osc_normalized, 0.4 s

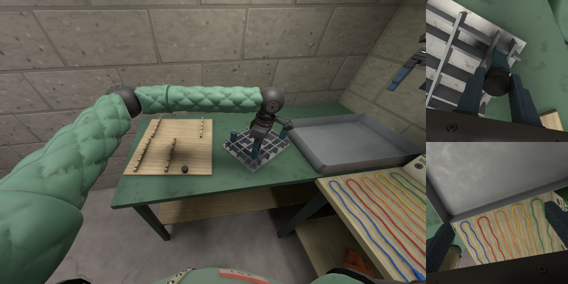R 625 -715 348, 0 0 -100, 0 -100 0, 110. L 573 -210 122, -1 0 -100, -77 64 1, 29. Base. Head -2 43. Camera 142 -9 566, 72 -2 -69, -3 -100 0

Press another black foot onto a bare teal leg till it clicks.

[-0.005, 0.003, 0.005, 0.000, 0.000, 0.000, -1.00, -0.007, 0.000, 0.048, 0.000, 0.000, 0.000, 1.00, 0.000, 0.000, 0.000, 0.000, 0.000]
